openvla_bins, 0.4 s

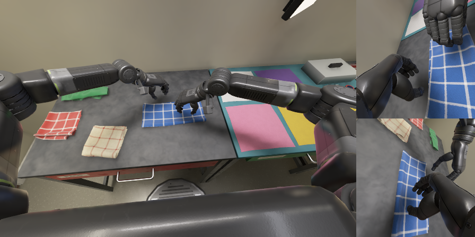R 39 -34 619, 4 49 87, -97 -21 16, 39, tips 15 20 124, 21 74 126, 4 74 125, -13 74 122, -27 76 110. L -90 -120 673, 5 48 88, -83 51 -23, 38, tips 15 -20 124, 21 -74 125, 4 -74 126, -13 -74 122, -28 -76 109. Base. Head -5 56. Camera 1411, 0 -55 -84

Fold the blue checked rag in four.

109 139 135 133 107 101 104 128 128 128 128 128 128 128 128 128 128 128 128 128 128 128 154 139 134 130 148 170 102 128 128 128 128 128 128 128 128 128 128 128 128 128 128 128 128 128 128 128 128
